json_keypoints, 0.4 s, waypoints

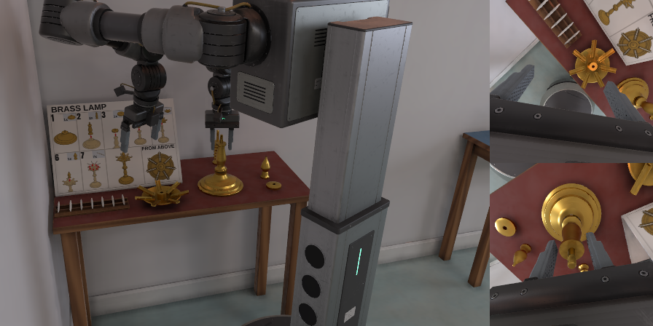R 447 -69 853, 0 0 -100, 59 80 0, 46. L 456 235 943, 24 4 -97, 22 -98 2, 110. Base. Camera -706 910 1496, 66 -62 -42, -67 -74 4
{"right": {"points": [446.7, -69.3, 973.4, 427.3, -96.1, 853.4, 466.7, -42.8, 853.5]}, "left": {"points": [426.7, 229.9, 1059.5, 470.3, 171.3, 944.2, 441.5, 298.1, 942.2]}, "base": [0.0, 0.0, 0.000]}

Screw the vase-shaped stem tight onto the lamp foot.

{"right": {"points": [446.9, -69.5, 974.2, 441.1, -77.6, 854.2, 453.1, -61.6, 854.2]}, "left": {"points": [427.1, 229.4, 1059.9, 470.3, 170.9, 944.4, 441.5, 297.6, 942.6]}, "base": [-0.1, 0.0, 0.001]}
